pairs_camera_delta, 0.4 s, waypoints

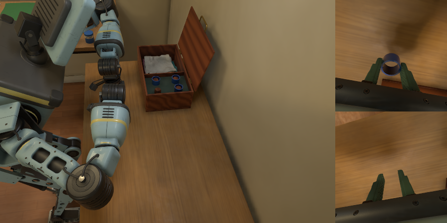R -190 83 1008, -7 67 74, -17 -74 65, 32. L -223 -43 1205, 6 65 76, -16 -74 65, 40. Base. Camera 959, 7 -66 -74

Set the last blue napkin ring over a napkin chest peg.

R: position x=+0 y=+0 z=+0 | L: position x=+48 y=-59 z=-40 rotation rx=+0.1 ry=-0.1 rz=-0.1 grip=-4 | base forward=+0 left=+0 turn_left=+0.0
